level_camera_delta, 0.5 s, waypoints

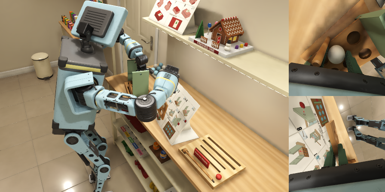R 119 783 1051, -16 98 7, -94 -13 -31, 9. L -11 917 1449, -1 100 1, -63 0 -78, 47. Base. Camera 999, 1 58 81, 100 -1 0

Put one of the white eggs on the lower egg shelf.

R500499500500500500491 L496469499500500500500 B500500500
